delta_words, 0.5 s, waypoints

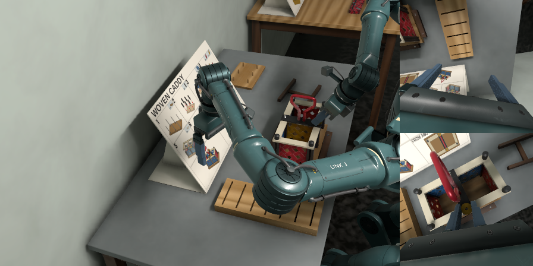R 293 828 1042, -41 86 31, 61 0 80, 23. L -9 740 837, 0 100 0, -70 0 -72, 110. Base. Camera 954, -5 63 77, 100 8 0

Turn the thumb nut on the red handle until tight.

R away 1 cw 26 close 23 L up 1 B500500500
